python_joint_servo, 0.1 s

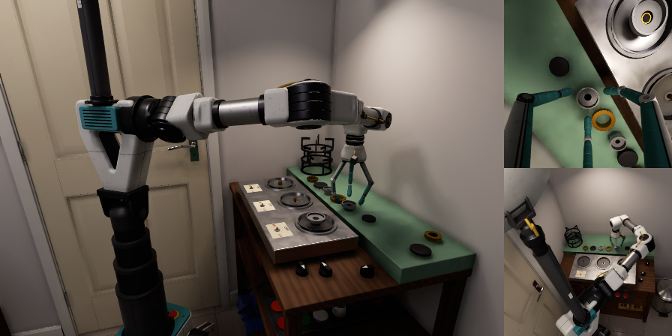R joints 43 101 -57 76 -78 77 94, 352 -697 896, 0 0 -100, 46 89 0, 71, tips 0 -41 200, 37 21 199, -36 21 200. Torso joints 331. Base. Camera -637 -699 1335, 89 34 -32, 34 -94 -3
arm.servo_j([0.759, 1.764, -0.994, 1.331, -1.360, 1.337, 1.640])
arm.gripper.move(0.071)
arm.move_thumb(0.000, -0.041, 0.200)
arm.move_index(0.037, 0.021, 0.199)
arm.move_middle(-0.036, 0.021, 0.200)
torso.move(0.331)
base.move(0.000, 0.000, 0.000)

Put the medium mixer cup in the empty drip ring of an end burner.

arm.servo_j([0.744, 1.753, -1.025, 1.329, -1.351, 1.291, 1.638])
arm.gripper.move(0.066)
arm.move_thumb(0.000, -0.039, 0.200)
arm.move_index(0.034, 0.020, 0.199)
arm.move_middle(-0.034, 0.019, 0.199)
